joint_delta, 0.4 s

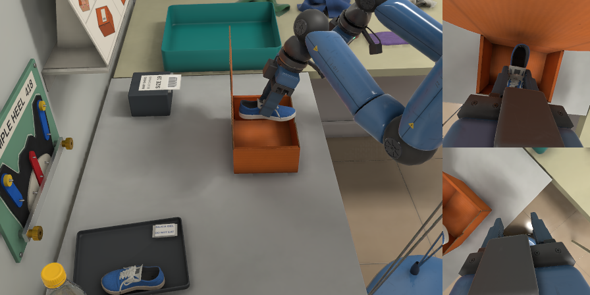R joints -17 6 113 -5 -94 11, 529 -96 146, 42 4 -91, 9 -100 0, 60. L joints -18 11 103 -21 -101 51, 540 149 133, 31 27 -91, 64 -77 -1, 34. Torso joints 722. Base. Camera -22 924 826, 51 -56 -65, -75 -66 -3

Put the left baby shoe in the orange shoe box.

R499500501500500500500 L467574321499590567496 B500500500
